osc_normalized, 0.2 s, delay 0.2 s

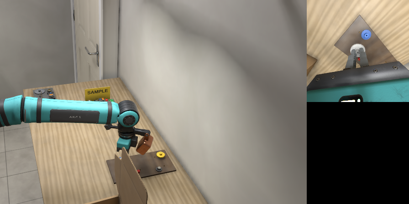R 688 -340 71, 0 0 -100, 79 61 0, 12. Base. Camera 54 -1130 988, 59 61 -53, 75 -66 8

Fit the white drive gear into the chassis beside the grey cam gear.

[-0.012, 0.300, 0.036, 0.000, 0.000, 0.000, 0.99, 0.000, 0.000, 0.000]
